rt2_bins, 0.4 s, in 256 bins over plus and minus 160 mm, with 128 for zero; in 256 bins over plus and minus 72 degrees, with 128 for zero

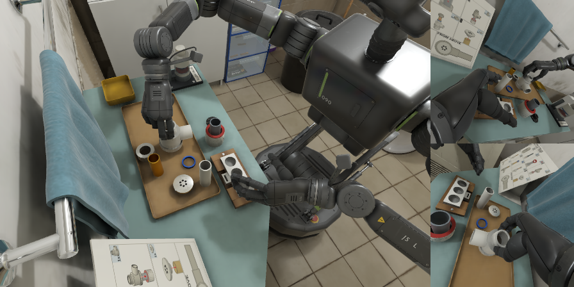R 571 -225 865, 0 0 -100, 51 86 0, 33, tips 15 22 124, 24 71 125, 5 70 125, -10 40 61, -21 39 55. L 455 12 875, -2 -94 -34, -100 1 0, 96, tips 15 12 123, 21 -106 124, 4 -106 125, -13 -107 122, -28 -104 102. Base. Camera 714 182 1392, -35 -45 -82, -82 57 4

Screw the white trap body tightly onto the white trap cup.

0 78 147 180 128 128 170 205 128 128 128 128 128 128 128 128 128 128 129 126 127 129 126 128 128 128 128 128 128 0 128 128 128 128 128 128 128 128 128 128 128 128 128 128 128 128 128 128
